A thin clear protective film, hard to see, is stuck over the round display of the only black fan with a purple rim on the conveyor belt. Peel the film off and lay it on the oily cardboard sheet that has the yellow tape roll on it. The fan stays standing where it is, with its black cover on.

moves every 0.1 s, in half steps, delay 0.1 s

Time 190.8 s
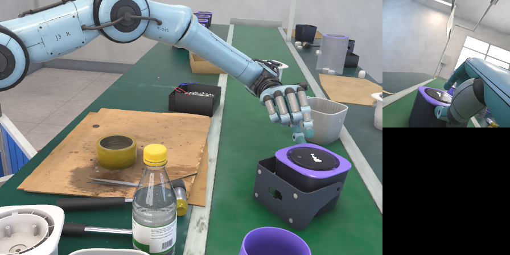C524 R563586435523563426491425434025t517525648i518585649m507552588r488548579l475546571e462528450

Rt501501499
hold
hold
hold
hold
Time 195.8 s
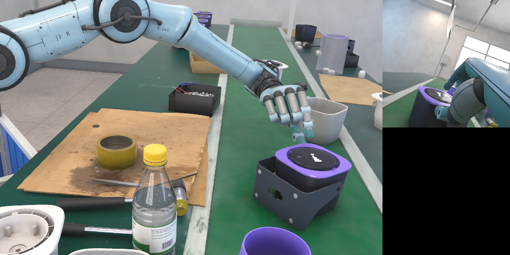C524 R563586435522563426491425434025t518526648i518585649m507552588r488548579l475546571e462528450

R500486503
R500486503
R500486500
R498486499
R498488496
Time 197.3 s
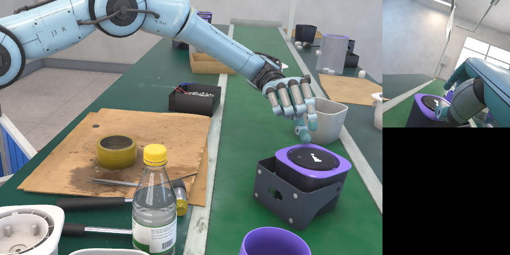C524 R564580432523563426491425434025t518526648i518585649m507552588r488548579l475546571e461525448

hold
hold
hold
hold
hold
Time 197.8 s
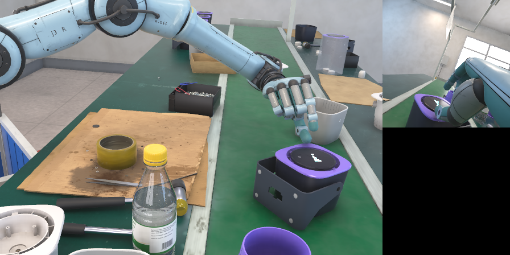C524 R564580432523563426491425434025t518526648i518585649m507552588r488548579l475546571e461525448

hold
hold
hold
hold
hold
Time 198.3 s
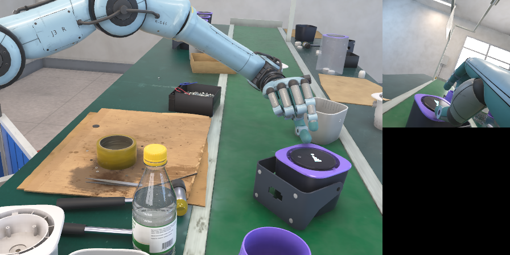C524 R564580432523563426491425434025t518526648i518585649m507552588r488548579l475546571e461525448

hold
hold
hold
hold
hold
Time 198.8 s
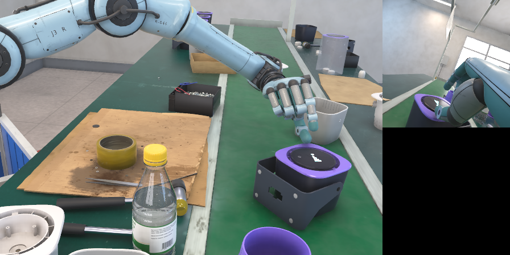C524 R564580432523563426491425434025t518526648i518585649m507552588r488548579l475546571e461525448

hold
hold
hold
hold
hold
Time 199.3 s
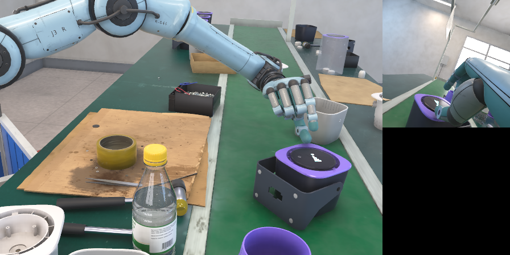C524 R564580432523563426491425434025t518526648i518585649m507552588r488548579l475546571e461525448

hold
hold
hold
hold
hold
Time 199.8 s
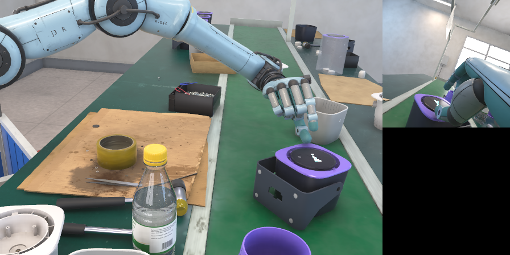C524 R564580432523563426491425434025t518526648i518585649m507552588r488548579l475546571e461525448

hold
hold
hold
hold
R498500499508500499500t500501501i500497500
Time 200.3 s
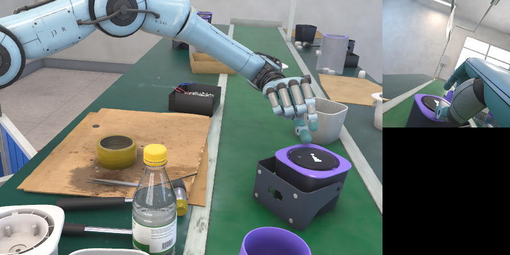C524 R564580432523563426491425434025t518526648i518585649m507552588r488548579l475546571e461525448

R500502497514500498500t500504501i500494500
R498504496520500497500t500505500
R498506496521502496500t500506500i500494500
R500506497521502496500t500506500i500494500
R500504497522502497500t500505500i500494500
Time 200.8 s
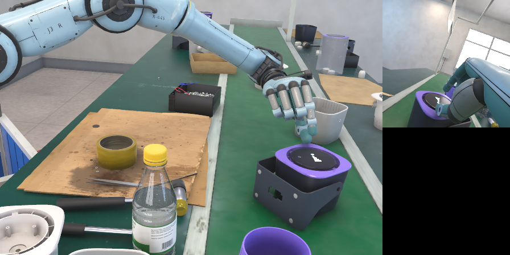C524 R563581432523570432489432427016t518531648i519578650m507552588r488548579l475546571e460522446

R500504497522500497500t500505500i500493500
R500502497522500497500t499505500i500494500
R500504497522500497500t500506500i501493500
R500504497522502497500t500506500i501493500
R500502497524502495500t500506500i501493500
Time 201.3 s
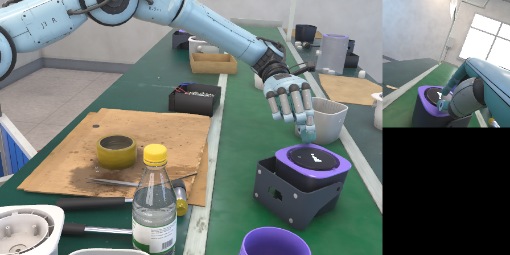C524 R564583432525578443487444418002t518540648i519568650m507552588r488548579l475546571e458519444

R501502498521502496500t500506499i501494499
R501504498521500496500t500506499i500496499
R501504498522500497500t500506499
R500502497522500497500t501509497i502490497m500500499r500500499l500500499
R501502498522502497500t503528487i506468484m500500497r500500497l500500497
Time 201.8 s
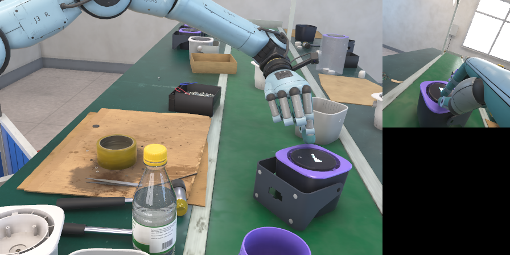C524 R564584432527585455485458411000t518546648i519563650m507552588r488548579l475546571e456515441

Rt507545473i511453468m500500496r500500496l501500497
Rt507550468i511450462m500500496r500500496l501501497
R500500500i512451463m500500496r500500497l501501497
Ri512450463m500500496r500500497l501501497
Rt508546471m500500496r500500497l500501497
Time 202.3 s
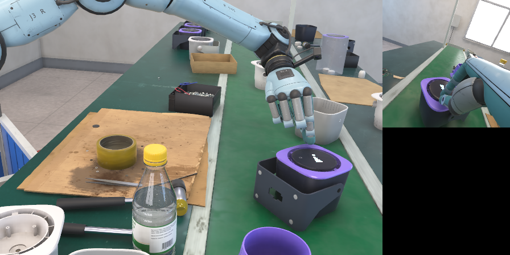C524 R564584432528588462484465408000t518550646i520561649m507552582r488548574l475547566e455513439

Rm500500496r500501497l500500497
Ri512448462m500500496r500501497l500500497
hold
Rm500501497r499501497l500501498
hold
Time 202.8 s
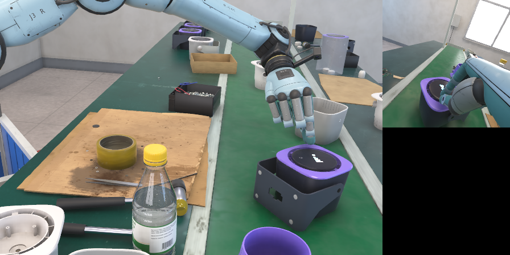C524 R564584432528588462484465408000t518550646i520561649m507552577r489549569l475548562e455513439

hold
Rm500501499r500502499l500501499
hold
hold
hold
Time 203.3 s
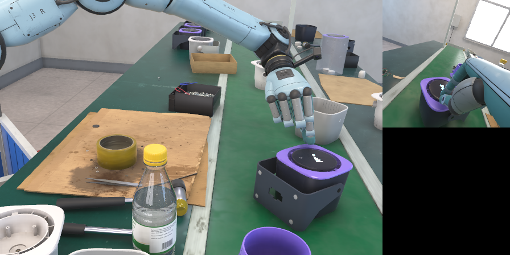C524 R564584432528588462484465408000t518550646i520561649m507554575r488551567l474550561e455513439

hold
hold
hold
hold
hold
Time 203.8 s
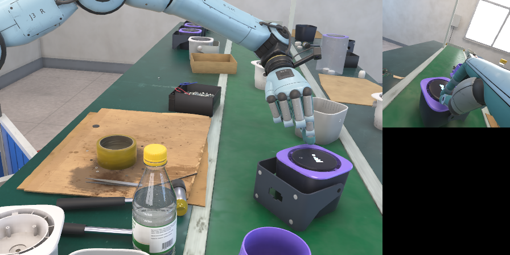C524 R564584432528588462484465408000t518550646i520561649m507554575r488551567l474550561e455513439

hold
hold
hold
hold
hold
